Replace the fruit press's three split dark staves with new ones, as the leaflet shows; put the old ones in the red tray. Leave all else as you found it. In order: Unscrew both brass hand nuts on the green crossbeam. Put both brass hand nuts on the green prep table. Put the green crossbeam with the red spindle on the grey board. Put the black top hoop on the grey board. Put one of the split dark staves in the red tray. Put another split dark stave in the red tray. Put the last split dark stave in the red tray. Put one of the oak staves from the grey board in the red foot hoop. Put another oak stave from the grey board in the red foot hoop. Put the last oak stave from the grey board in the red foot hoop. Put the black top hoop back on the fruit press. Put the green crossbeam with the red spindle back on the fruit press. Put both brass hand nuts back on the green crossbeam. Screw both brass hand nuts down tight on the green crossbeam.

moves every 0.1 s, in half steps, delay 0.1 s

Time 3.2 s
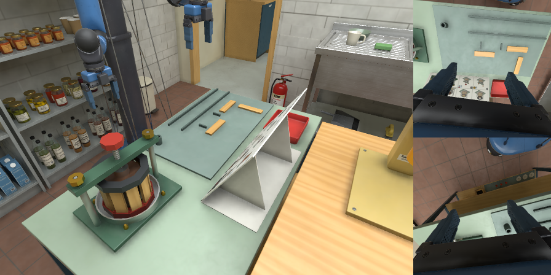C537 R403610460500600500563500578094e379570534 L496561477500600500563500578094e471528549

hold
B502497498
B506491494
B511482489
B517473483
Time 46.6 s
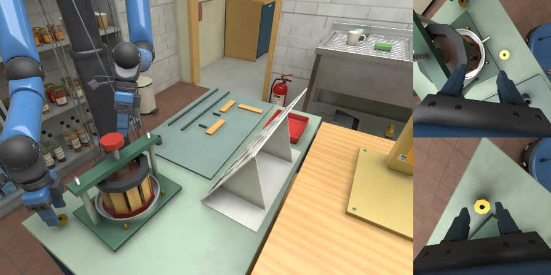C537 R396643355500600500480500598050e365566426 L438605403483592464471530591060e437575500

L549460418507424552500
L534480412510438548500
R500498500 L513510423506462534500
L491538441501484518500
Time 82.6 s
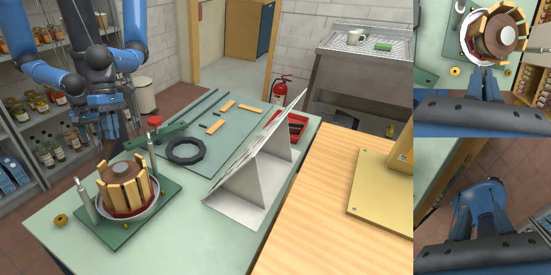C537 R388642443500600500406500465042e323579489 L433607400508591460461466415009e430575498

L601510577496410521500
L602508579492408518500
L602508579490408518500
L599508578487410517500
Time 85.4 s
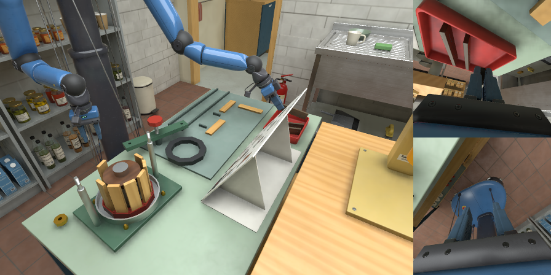C537 R388642443500600500406500465042e323579489 L585632485560579487522500598009e476570520

hold
L501524497
L501550497500502500500
L500556500
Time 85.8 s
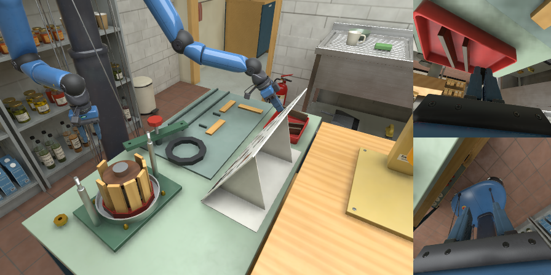C537 R388642443500600500406500465042e323579489 L585636485560578486522500598009e476570519

L497548502
L497528502
L496510500500500500497
hold
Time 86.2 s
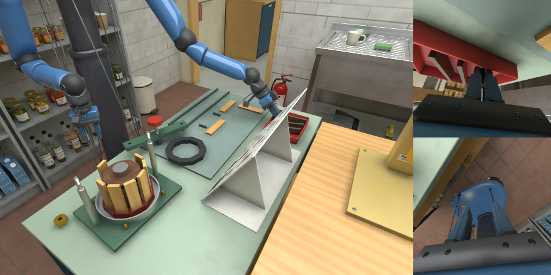C537 R388642443500600500406500465042e323579489 L585644485561578486522500597009e480567518

hold
hold
hold
hold
hold
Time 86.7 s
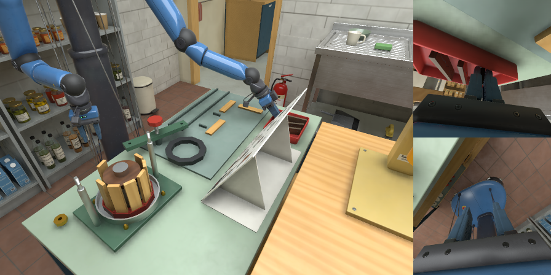C537 R388642443500600500406500465042e323579489 L585644485561578486522500597009e479568518

R513480474498530492500 L500500500500500500508
R525458448496564486500
R533446434497584483500
R538440427499592479500 L500494500
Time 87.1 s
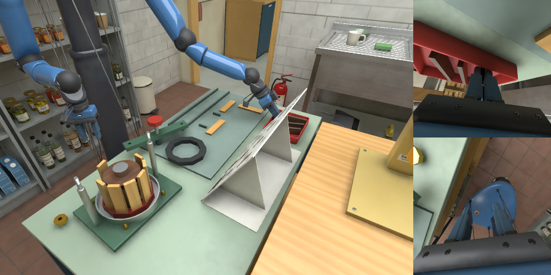C537 R392635435507600497400507496042e326579489 L585644485561578486522500597011e479568518

R539438424503594477500 L492470502
R536438423506594475500 L479448503503504501500
R537438425510594473500 L454454497517520506500
R537438425512594472500 L428474489532540511540
